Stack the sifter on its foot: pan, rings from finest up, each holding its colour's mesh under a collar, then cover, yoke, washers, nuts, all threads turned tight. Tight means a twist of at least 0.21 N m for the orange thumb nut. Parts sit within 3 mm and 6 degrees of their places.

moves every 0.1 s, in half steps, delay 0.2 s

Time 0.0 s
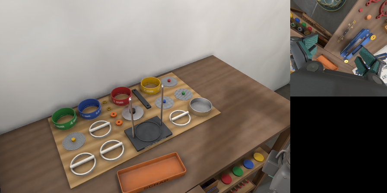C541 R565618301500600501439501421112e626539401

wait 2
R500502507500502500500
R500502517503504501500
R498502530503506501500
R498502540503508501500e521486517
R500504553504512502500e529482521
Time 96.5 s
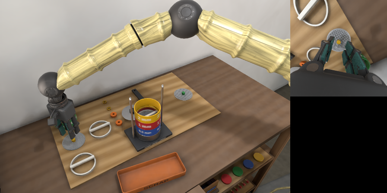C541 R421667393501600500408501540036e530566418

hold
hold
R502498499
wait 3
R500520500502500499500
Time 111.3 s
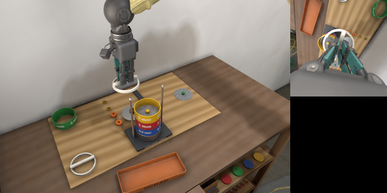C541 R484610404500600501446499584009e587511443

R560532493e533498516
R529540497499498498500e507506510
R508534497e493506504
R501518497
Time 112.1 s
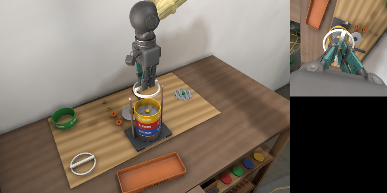C541 R499616402501600501444500583009e599508448

hold
R500526500
R500554500
R498572501
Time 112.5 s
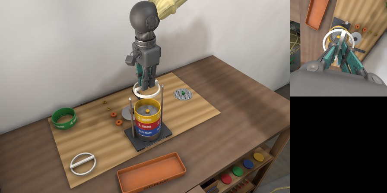C541 R499616402501600501444500583009e599508448

R500572500
R502560499
R501542497
R502526499e488504496
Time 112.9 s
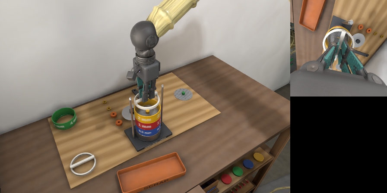C541 R499631403501600501444500583009e593512448

R502516499e492500496
R502508499
hold
R500500500
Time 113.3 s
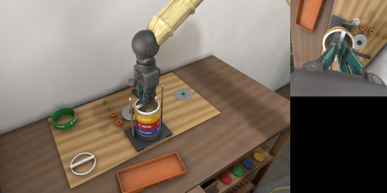C541 R500637402501600501444500583009e589513448

R500500500
R499502498
hold
R500502500
R500504500
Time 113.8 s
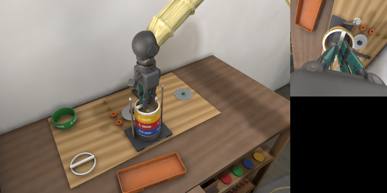C541 R500637402501600501444500583009e589514448

hold
hold
hold
R502518499
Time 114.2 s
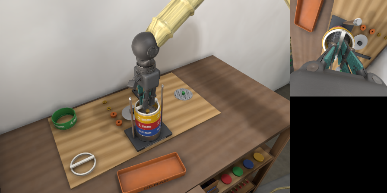C541 R499638403501600501444500583009e589514448

R502538499
R500538500
R500522500
R502508499
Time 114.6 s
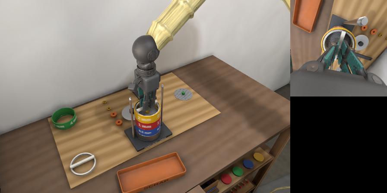C541 R500642402501600501444500583009e587515448

hold
hold
hold
hold
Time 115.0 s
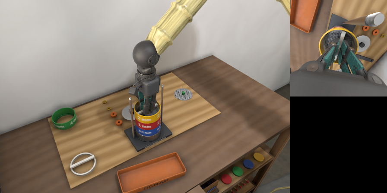C541 R500645402501600501444500583009e585516448

R500500500500500500523
hold
hold
R501498497
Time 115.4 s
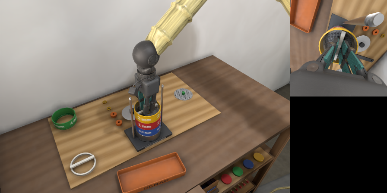C541 R500645403501600501444500583021e585516448

R501494497
R499468498
R500440500
R502414499e542474501
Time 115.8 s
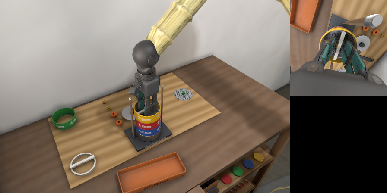C541 R500644402501600501444500583033e585516448

R497404499e542472498
R479406502499494498500e527482497
R457422507499488498503
R430454514500484500500
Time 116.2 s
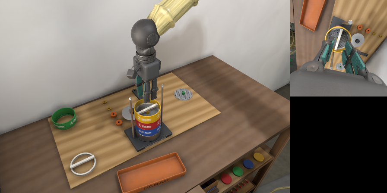C541 R499626403501600501444500583033e593511448

R407484517500482500511
R399506518502482499500
R397518519502482499513
R401526518500482500500e423544479
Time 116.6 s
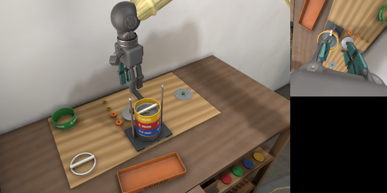C541 R483617406501600500434501575047e588514447

R401530518499482503514e425546478
R403534517501482502500e425550478
R404540519501482502513e425556478
R406544518501482502500e426562475
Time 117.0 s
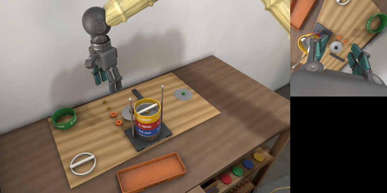C541 R461622410502600500425502566072e571523443

R407546517501482502514e429566473
R409550515499482503500e429570470
R409554515501482504515
R412556516502480503500
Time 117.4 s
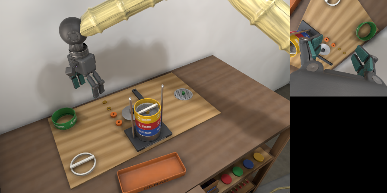C541 R441631414503600500416502555097e555537438

R415558516501480502506
R418566514501482502500
R421572512502482503500
R428578512502482503500
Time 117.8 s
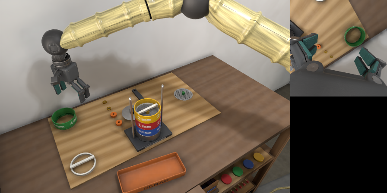C541 R422643418503600500410502542112e540555430

R436580512501482502500
R451582509501484502500
R466580503502486503500
R482562502502490503500
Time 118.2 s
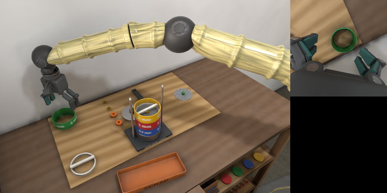C541 R408659421503600499405503530112e526578417

R491540501502494503500
R497522502
R499510498
R499502498500500500500
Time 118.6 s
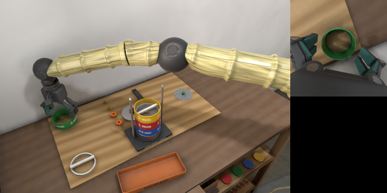C541 R404671421501600500403501524112e522593411

hold
hold
R502500499
hold
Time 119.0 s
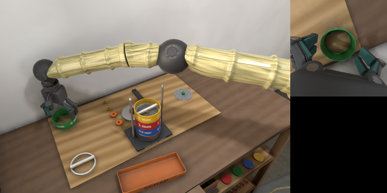C541 R404672421501600500403501524112e522594410

hold
R500516500
R500532500
R500532500
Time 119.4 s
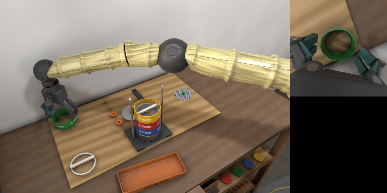C541 R404672421501600500403501524112e522593410

R500520500
R502510499
R501506497
hold
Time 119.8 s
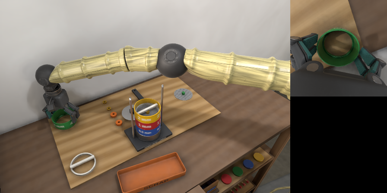C541 R404678422501600500403501524112e521597410

hold
R502498499500500500480
hold
hold
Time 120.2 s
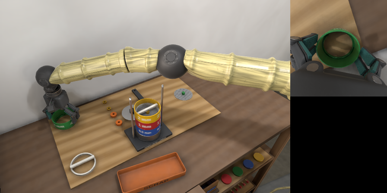C541 R404679421501600500403501524112e521598409

R500502500
R500496500
R502468499
R506436498e510440515
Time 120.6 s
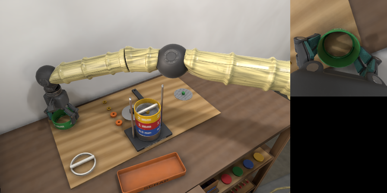C541 R404678421501600500403501524102e521598409

R524410496
R540402492
R555404489
R566414487
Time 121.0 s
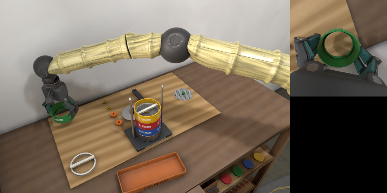C541 R407665421501600501403501524102e524586414

R575420486
R581424484
R585430484e567410546
R587434482
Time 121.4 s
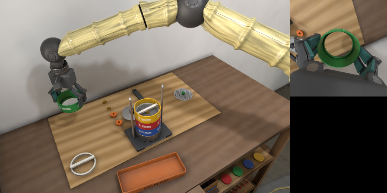C541 R422647418500600501403500524102e536561428

R589438481
R590440480
R593444481
R593448481
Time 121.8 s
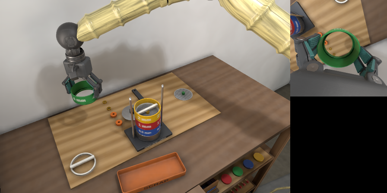C541 R441633414500600501403500524102e552543438

R596450481e573446530
R598452480e574448527
R599456479e575456529
R599460479e575462529
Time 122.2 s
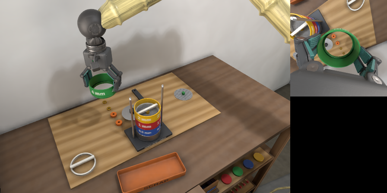C541 R462622410500600500403500524102e568530446

R600464481e577468528
R602470480e576472526
R598482480
R586496481
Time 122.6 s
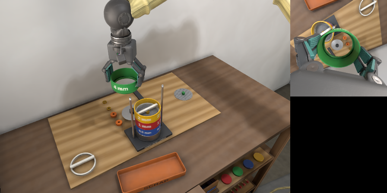C541 R483614406500600500403500524102e586521453

R556514486
R527526494
R508522497
R500510500
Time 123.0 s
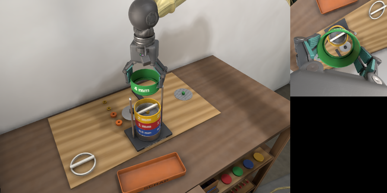C541 R499614402500600500403500524102e598518458

hold
hold
hold
hold
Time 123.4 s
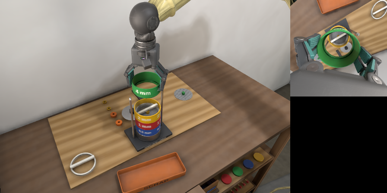C541 R499617403501600500403501524102e598519458

hold
R501526497
R501554497
R499572498
R499572498
R502560499
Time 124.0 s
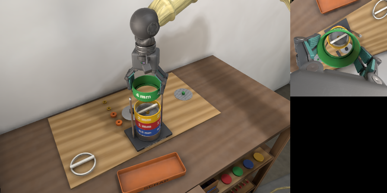C541 R499622402501600500403501524102e595521459

R502542499e484508498
R502526499
R501514497
R502506499
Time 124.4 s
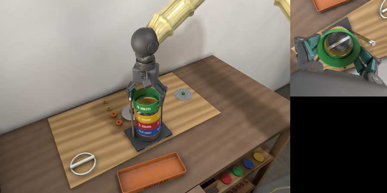C541 R499636402501600500403501524102e590524459

hold
R500500500
hold
R500502500
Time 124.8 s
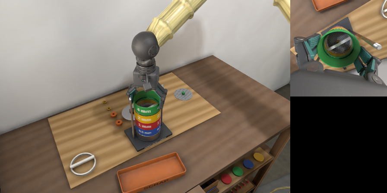C541 R500638402501600500403501524102e590525459

R502502499
R502506499
R500510500
hold
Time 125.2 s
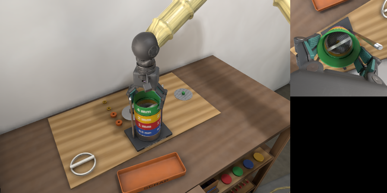C541 R500638402501600500403501524102e590525459

hold
hold
R502502499500500500510
hold
hold
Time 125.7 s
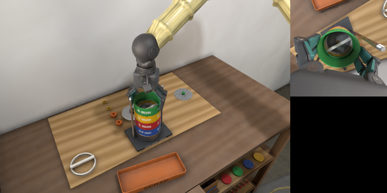C541 R500639402501600500403501524102e589525459

hold
R499480498
R499450498
R509430510
